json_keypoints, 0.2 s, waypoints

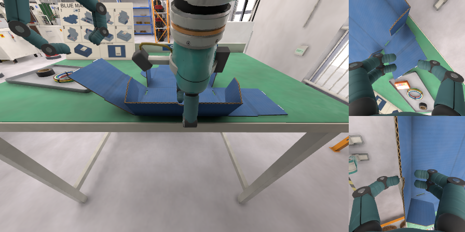R 403 -25 39, 30 0 -95, 95 1 30, 28, tips 0 -23 129, 12 22 130, -12 22 131. L 458 183 150, 13 -15 -98, -66 72 -20, 40, tips 0 29 130, 12 -28 131, -12 -28 131. Base. Head 0 40. Camera 192 1 196, 77 0 -64, 0 -100 0
{"right": {"points": [367.1, -24.8, 153.9, 380.1, -24.9, 32.3, 425.8, -24.3, 46.5], "thumb": [0.0, -22.9, 129.2], "index": [11.5, 22.1, 130.4], "middle": [-11.5, 22.0, 130.6]}, "left": {"points": [441.9, 201.2, 267.4, 438.2, 204.8, 143.8, 477.5, 161.5, 155.8], "thumb": [0.0, 29.0, 129.8], "index": [11.5, -27.8, 130.9], "middle": [-11.5, -27.8, 130.9]}, "base": [0.0, 0.0, 0.000], "head": [0.002, 0.697]}

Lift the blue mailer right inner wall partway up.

{"right": {"points": [350.1, -24.5, 179.9, 350.8, -24.7, 54.4, 421.1, -24.6, 76.4], "thumb": [0.0, -35.9, 134.2], "index": [11.5, 39.1, 139.4], "middle": [-11.5, 39.0, 139.6]}, "left": {"points": [434.6, 181.1, 281.9, 431.3, 183.6, 159.2, 470.6, 151.5, 168.3], "thumb": [0.0, 24.0, 129.8], "index": [11.5, -22.8, 130.9], "middle": [-11.5, -22.8, 130.9]}, "base": [-0.1, -0.1, 0.000], "head": [0.004, 0.697]}
